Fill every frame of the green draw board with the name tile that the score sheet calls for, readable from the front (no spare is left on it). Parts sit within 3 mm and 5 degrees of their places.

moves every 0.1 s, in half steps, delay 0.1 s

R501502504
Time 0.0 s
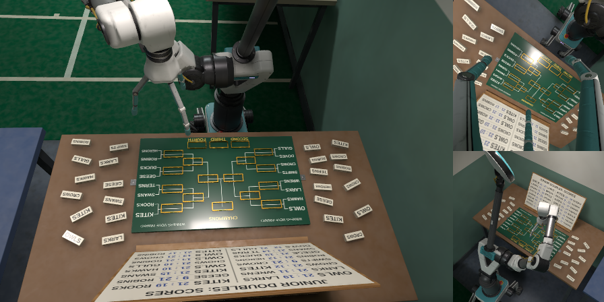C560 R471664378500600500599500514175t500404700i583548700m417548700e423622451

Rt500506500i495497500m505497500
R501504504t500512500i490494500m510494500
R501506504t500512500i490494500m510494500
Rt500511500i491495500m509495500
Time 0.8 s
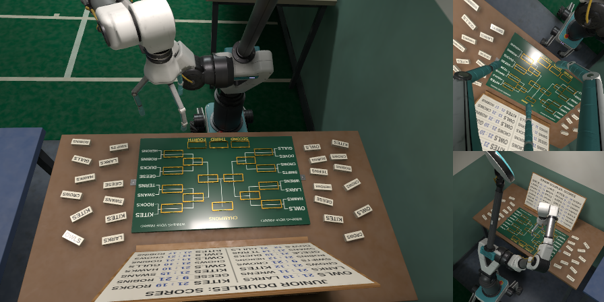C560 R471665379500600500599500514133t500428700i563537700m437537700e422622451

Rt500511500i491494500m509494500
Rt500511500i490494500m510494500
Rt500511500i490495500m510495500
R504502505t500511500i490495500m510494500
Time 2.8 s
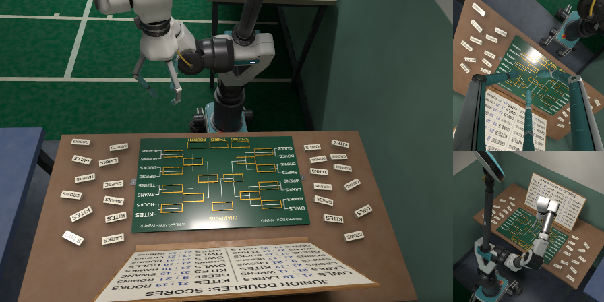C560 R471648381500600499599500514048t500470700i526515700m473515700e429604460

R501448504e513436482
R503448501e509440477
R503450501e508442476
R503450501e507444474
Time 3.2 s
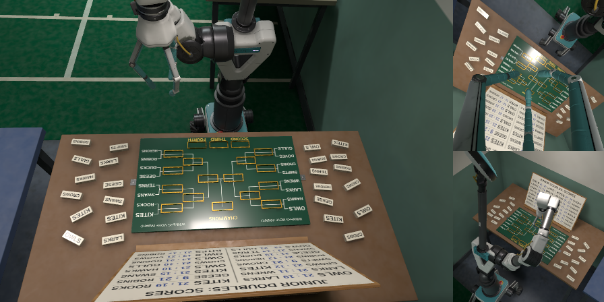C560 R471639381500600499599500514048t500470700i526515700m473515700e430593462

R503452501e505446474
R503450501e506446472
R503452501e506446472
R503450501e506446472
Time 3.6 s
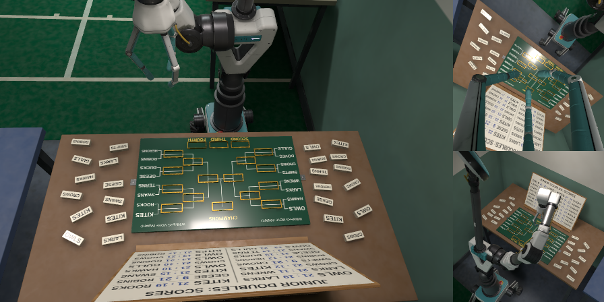C560 R471631380500600499599500514048t500470700i526515700m473515700e431584462

R503450501e508446469
R504450500500500500500e508448469
R504452499e509450467
R504456499e507452467
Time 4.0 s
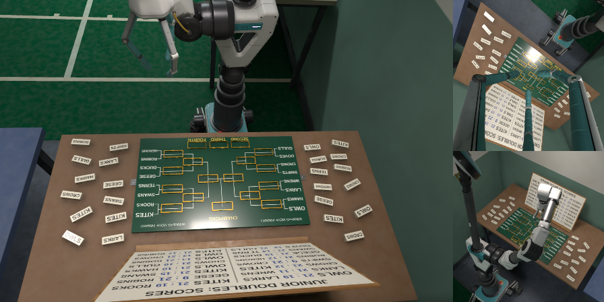C560 R471622380500600499599500514048t500470700i526515700m473515700e431575461

R504464499500500500500e505452468
R502476499e505462468
R502488499501500502500e505478468
Re508492469
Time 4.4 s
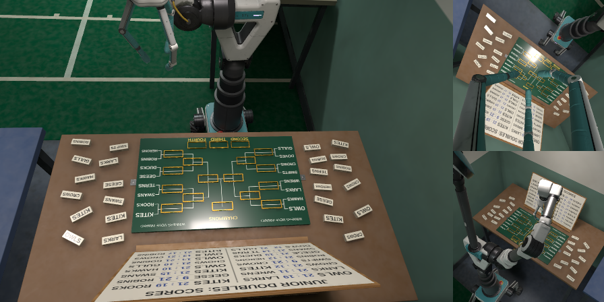C560 R471616379500600500599500514048t500470700i526515700m473515700e431566460

R503500501
hold
hold
B501499501
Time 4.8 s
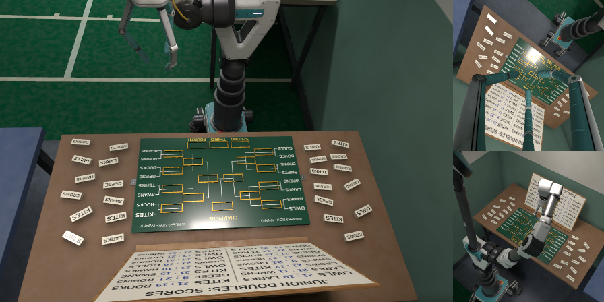C560 R471616379499600500599501514048t500470700i526515700m473515700e431565460

B507493507
B518484518
B527476527
B527474528
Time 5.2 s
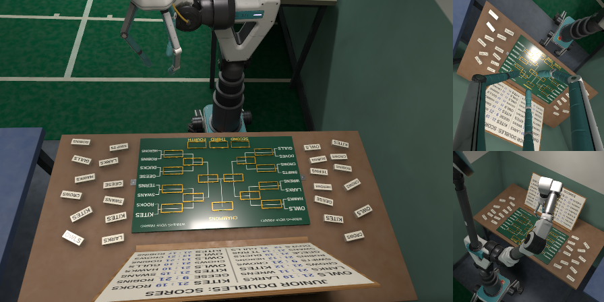C560 R473615372499600499598501518048t500470700i526515700m473515700e429565454

B520480521
R501496513499500498500
hold
hold
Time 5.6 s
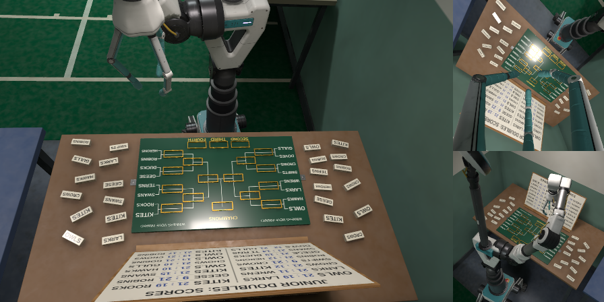C560 R469617360501600500597499522048t500470700i526515700m473515700e425565438

hold
hold
hold
hold
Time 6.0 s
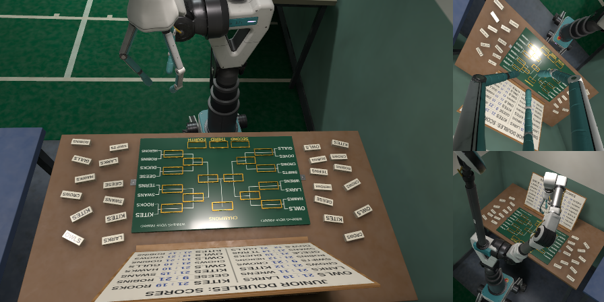C560 R474616362500600500597500522048t500470700i526515700m473515700e427565438

hold
hold
hold
R502500506
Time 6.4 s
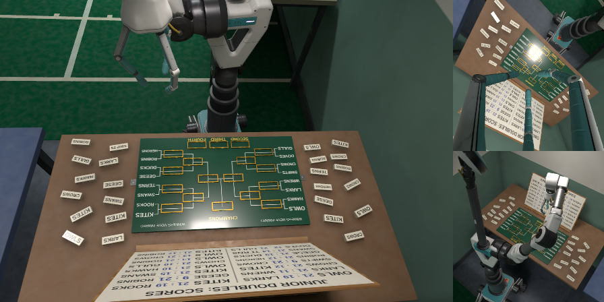C560 R472616361500600500597500522048t500470700i526515700m473515700e425565438

R497502503
R483504500498498501500
R459510499497494499500
R428518495496490500500e463524497
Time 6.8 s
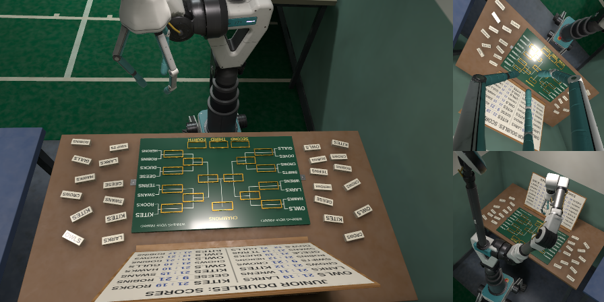C560 R471616361500600500597500523048t500470700i526515700m473515700e425566438

R397528494493486498500e446534505
R369542492494482500500e434546512
R350558493494476500500e420562513
R336580496494470500500e411576513
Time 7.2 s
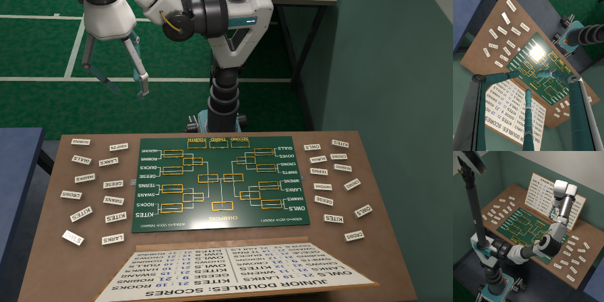C560 R453621359501600497595500531048t500470700i526515700m473515700e416571442

R333604499496464501500e406592512
R336628502499458503500e407606508
R351652503499450503500e410618500
R372670502501442502500e417628491
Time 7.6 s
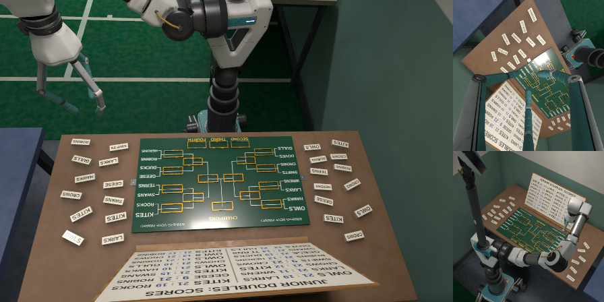C560 R425639358503600495586500551048t500470700i526515700m473515700e399586447

R399684500503436503500e428636480
R430692495503430503500e441638469
R462694489504426505500e455636455
R490686485502422506500e467634446
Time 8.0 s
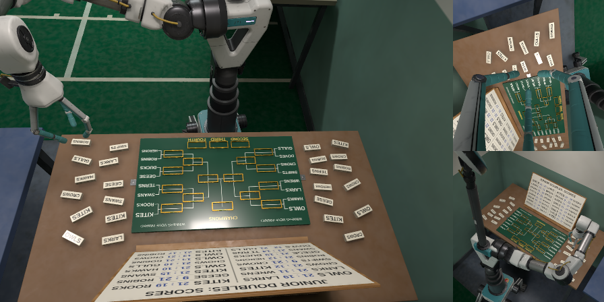C560 R408670357504600498561499579048t500470700i526515700m473515700e385610448

R513672482502422506500e478634436
R532654477500424504500e489628427
R544634475500428504500e496622429
R550612474500436504500
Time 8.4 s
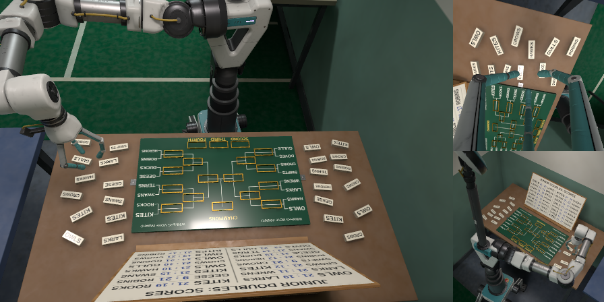C560 R410699353503600501521499598048t500470700i526515700m473515700e380629442

R549588477498446505500
R542564482497458503500
R532542488497470503500
R518522495498482501500
